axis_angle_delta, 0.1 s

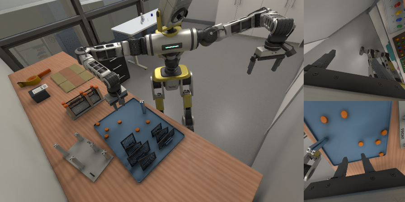R 344 -339 966, -13 -12 -98, 66 -75 1, 40. L 300 431 1069, 0 0 -100, 0 -100 0, 110. Base. Camera 923 -84 1551, -71 -8 -70, 2 99 -13

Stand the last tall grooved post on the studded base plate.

right position: -1.5 3.2 0.1; rotation: -0.17 0.22 0.96 9.9
left position: 0.0 0.0 0.0
base: 0.0 0.0 0.0
